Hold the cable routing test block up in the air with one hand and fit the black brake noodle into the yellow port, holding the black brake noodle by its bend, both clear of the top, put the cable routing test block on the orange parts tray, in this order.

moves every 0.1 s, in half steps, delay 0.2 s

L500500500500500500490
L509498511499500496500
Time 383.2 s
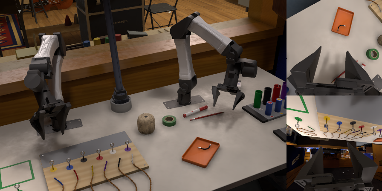C528 R411679509539571441570518569075 L573680553473578443410501544075

L521492529498498488500
L536486555500496477500
L551480577503492465500
L562478594509490457500
L566478603516486452500
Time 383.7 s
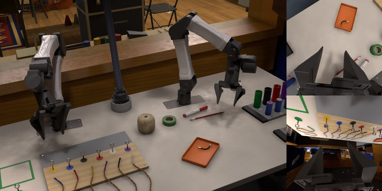C528 R411679509539571441570518569075 L578678561482580442410510542065

L566482609526484452500
L565486611534480453500
L564488616542476459500
L559490619547474466500
L556494622553474473500
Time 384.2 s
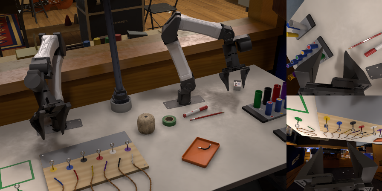C528 R411679509539571441570518569075 L594675586523589460415538535065

L555498625556474481500
L553504624554474491500
L549512627553476499500
L542520627550478511500
L537526627545482518500
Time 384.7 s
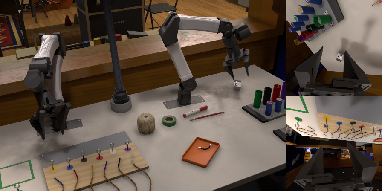C528 R411679509539571441570518569075 L607675616541591509413536534065

L532534620539484523500
L524544611533488525500
L518544590524492524500
L512536573518494519500
L509522549510496513500
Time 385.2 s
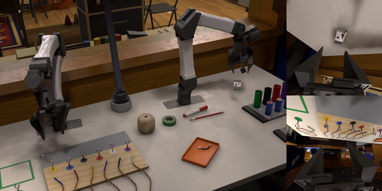C528 R411679509539571441570518569075 L614684645521587544405508529065

hold
L505502509
hold
hold
L499514506
L496534508502498499500
